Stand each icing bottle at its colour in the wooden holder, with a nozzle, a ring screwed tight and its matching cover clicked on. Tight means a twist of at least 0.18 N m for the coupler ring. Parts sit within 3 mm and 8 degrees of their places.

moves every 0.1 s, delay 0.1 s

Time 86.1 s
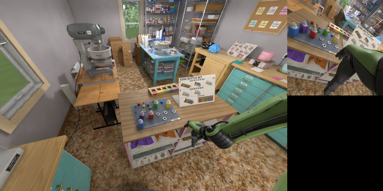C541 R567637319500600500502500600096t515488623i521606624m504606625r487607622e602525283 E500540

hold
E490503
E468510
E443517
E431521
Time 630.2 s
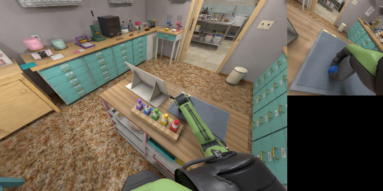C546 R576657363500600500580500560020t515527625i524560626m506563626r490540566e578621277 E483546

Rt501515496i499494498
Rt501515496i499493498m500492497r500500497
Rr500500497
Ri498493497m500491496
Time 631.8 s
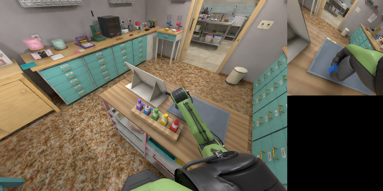C546 R559634354500600501571499570016t516531624i524561625m505562626r490543556e575621279 E483546

R460478489502474498500
R459477491503474498500
R456478494503474499500
R453481498502474499500
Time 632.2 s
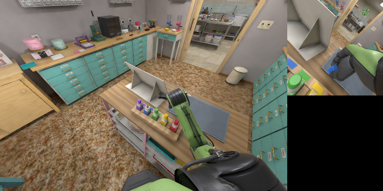C546 R543624349502600504540495591016t516531624i524561625m505562626r490543556e566625280 E483546

R451487502500475500500
R449495505497477501500
R452502508495479501500
R457505510495481500500
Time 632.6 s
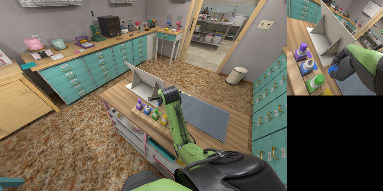C546 R523618350501600505505495600016t516531624i524561625m505562626r490543556e546628284 E483546

R465507510497485500500
R473507508499488501500
R483505505500493501500
hold
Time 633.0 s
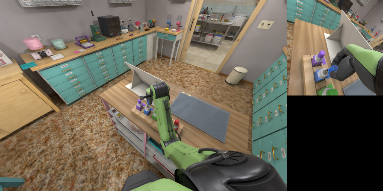C546 R508621354500600500482500598016t516531624i524561625m505562626r490543556e531628286 E483546

hold
R500500499
hold
R500505500
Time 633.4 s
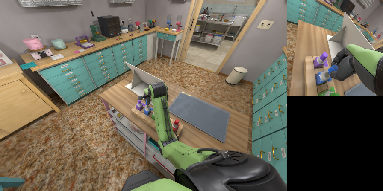C546 R506622354500600500480500598016t516531624i524561625m505562626r490543556e530628286 E483546

R501511500
R501514499t500519493m500489495
R501513499
R500509500
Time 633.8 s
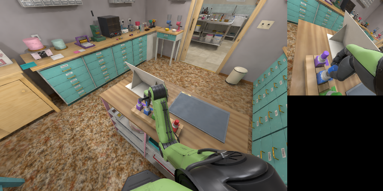C546 R506625354500600500480500598016t515531624i524561625m505562626r490543556e531629283 E483546

R500504500
hold
hold
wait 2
R500502500
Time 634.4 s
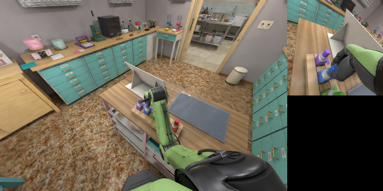C546 R506628354500600500480500598016t515531624i524561625m505562626r490543556e531630282 E483546

R500504500
R500505500
R500505500
R500505500
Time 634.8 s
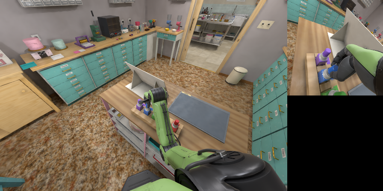C546 R507629354500600500480500598016t515531624i524561625m505562626r490543556e531630281 E483546

R500505500
R500505500
R500506500
R500508500
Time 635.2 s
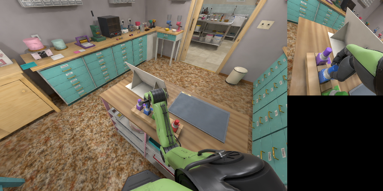C546 R506631354500600501480499598016t515530624i524560625m505562625r490543556e532631280 E483546

R500509500
R500509500
hold
R500501502500500500500
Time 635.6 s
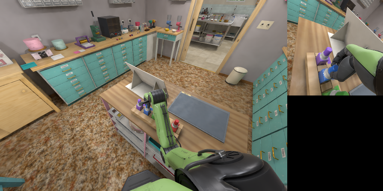C546 R506631355499600501480499598016t515530624i524560625m505562625r490543556e532631279 E483546

R500501501499500500500
hold
hold
hold
hold
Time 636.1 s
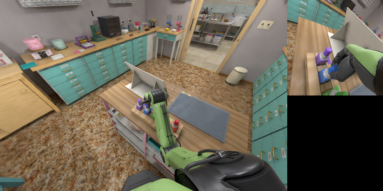C546 R506631354500600501480499598016t515530624i524560625m505562625r490543556e532631279 E483546

R500501500t501518495m500491496
Rt500508498i499496499m500496499
R500500500t500499500i500501500m500501500
R500498499t500498500i500502500m500502500
R501486499t500497500i500503500m500503500
R502473496t500497500i500504500m500503500
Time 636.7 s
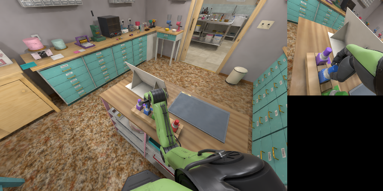C546 R507630354500600500480500598020t515528624i524562625m505564625r490543556e532631279 E483546

R505468485502500500500t500491500i500511500m500510500r500499503
R508472474504500501500t500484500i500518500m501517500r500499505
R508479472506500502500t500477500i500524500m501523500r500499505
R507486476507500502500t500474500i500526500m501525500r500499506
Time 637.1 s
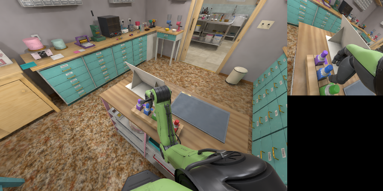C546 R509618347499600505480495598046t514516624i524577626m506577626r490541560e532629282 E483546

R504493486t501476499i500525499m500525500r500499505
R501498495501500500500t501484498
hold
Rr500500501
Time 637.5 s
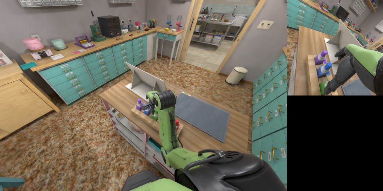C546 R510615342498599511480489597096t515489623i524605624m506605626r490540565e533631279 E483546

Rt500499500
R500500500
hold
hold
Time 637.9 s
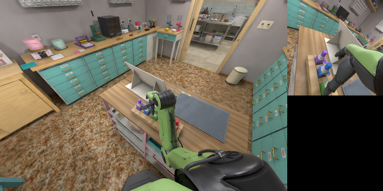C546 R510615342498599510480489597096t515487623i524606624m506606626r490540566e533631279 E483546

hold
R500495500e500495499
R500488500e500488499
R500480500e500481501
R500475499e499477504
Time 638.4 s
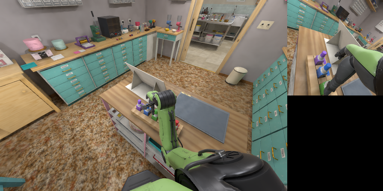C546 R510615342498599510480489597096t515488623i524606624m506606626r490540566e533631279 E483546

R500474500e498477504
R500477500e499478502
R500479500e500479500
R500479500e500479499
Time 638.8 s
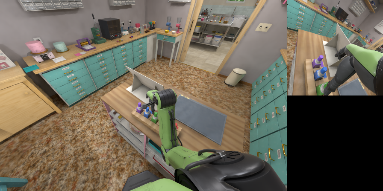C546 R510614342498599510480489597096t515488623i524606624m506606626r490540566e533630280 E483546

R500483500e501480496
R500490500e502486493
hold
hold
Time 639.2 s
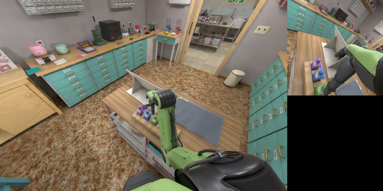C546 R510615342498599510480489597096t515488623i524606624m506606626r490540566e533631279 E483546

hold
hold
hold
hold
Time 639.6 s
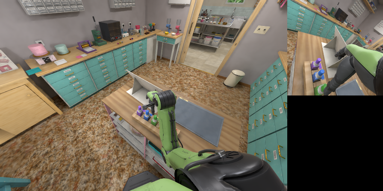C546 R510616342498599510480489598096t515488623i524606624m506606626r490540566e533631278 E483546

hold
hold
hold
hold
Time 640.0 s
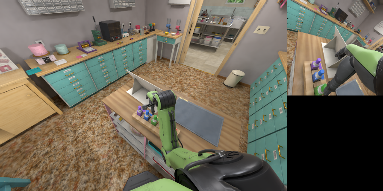C546 R510615342498599510480489597096t515488623i524606624m506606626r490540566e533631279 E483546

hold
hold
hold
hold
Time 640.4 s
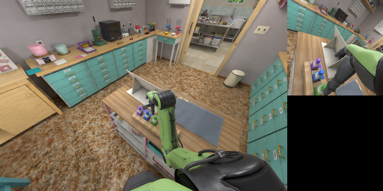C546 R510615342498599510480489597096t515488623i524606624m506606626r490540566e533631279 E483546

done
